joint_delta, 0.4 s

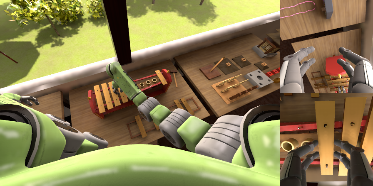R joints -41 33 6 63 135 127 63, 485 152 209, 0 0 -100, -38 93 0, 40, tips 18 -28 146, 18 28 146, -18 28 146, -18 -28 146. L joints 66 -7 88 38 105 165 -133, 260 600 387, 0 0 -100, 99 15 0, 64, tips 18 40 147, 18 -39 146, -18 -39 146, -18 40 146. Torso joints 817. Base. Head 0 63. Camera 97 3 924, 45 0 -89, 0 -100 0

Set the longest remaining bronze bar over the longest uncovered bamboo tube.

R522373624609356701334519t500489500i500511500m500511500r500489500 L500497503500499501500501t500500500i500500500m500500500r500500500 B500500500
